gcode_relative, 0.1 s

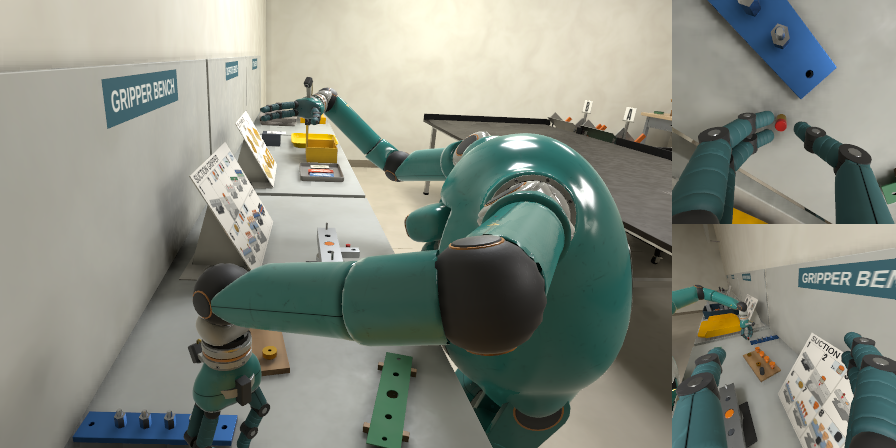R 523 -285 379, 24 96 -13, 97 -24 3, 126, tips 0 -75 146, 12 74 147, -12 74 147. L 407 444 33, 0 1 -100, -60 -80 -1, 21, tips 0 20 145, 12 -19 146, -12 -19 146. Base. Camera 217 884 536, 13 -93 -35, -99 -16 5

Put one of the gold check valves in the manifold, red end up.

T2 G91 G1 X-0.1 Y-0.1 Z-1.2 A0.0 B0.0 C0.0 S21.0
